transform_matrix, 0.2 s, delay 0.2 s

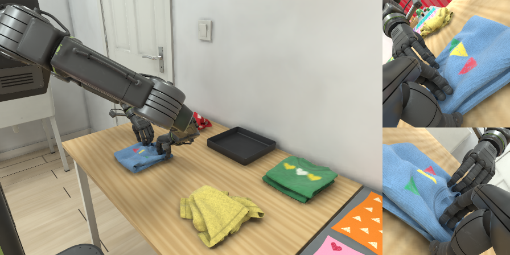R 449 -127 783, 0 21 -98, 0 98 21, 26, tips 13 21 104, 17 58 105, 3 61 105, -11 58 102, -23 59 92. L 438 7 786, 0 -21 -98, 1 98 -21, 26, tips 13 -22 104, 17 -60 105, 3 -61 105, -11 -58 102, -23 -60 92. Base. Camera -44 -885 1311, 58 70 -42, 77 -64 -1
right matrix: -1.000 0.003 0.003 0.449 0.004 0.977 0.213 -0.127 -0.002 0.213 -0.977 0.783; gripper: 0.026; thumb: 0.013 0.021 0.104; index: 0.017 0.058 0.105; middle: 0.003 0.061 0.105; ring: -0.011 0.058 0.102; little: -0.023 0.059 0.092
left matrix: -1.000 0.010 0.000 0.438 0.010 0.978 -0.208 0.007 -0.002 -0.208 -0.978 0.786; gripper: 0.026; thumb: 0.013 -0.022 0.104; index: 0.017 -0.060 0.105; middle: 0.003 -0.061 0.105; ring: -0.011 -0.058 0.102; little: -0.023 -0.060 0.092
base: 0.000 0.000 0.000

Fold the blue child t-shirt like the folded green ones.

right matrix: -1.000 0.003 0.002 0.449 0.003 0.977 0.213 -0.123 -0.001 0.213 -0.977 0.781; gripper: 0.018; thumb: 0.013 0.024 0.104; index: 0.017 0.054 0.105; middle: 0.003 0.055 0.106; ring: -0.011 0.055 0.102; little: -0.024 0.056 0.092
left matrix: -1.000 0.010 0.001 0.438 0.010 0.978 -0.208 0.003 -0.003 -0.208 -0.978 0.784; gripper: 0.018; thumb: 0.013 -0.025 0.104; index: 0.017 -0.055 0.105; middle: 0.003 -0.054 0.105; ring: -0.011 -0.054 0.102; little: -0.023 -0.056 0.092
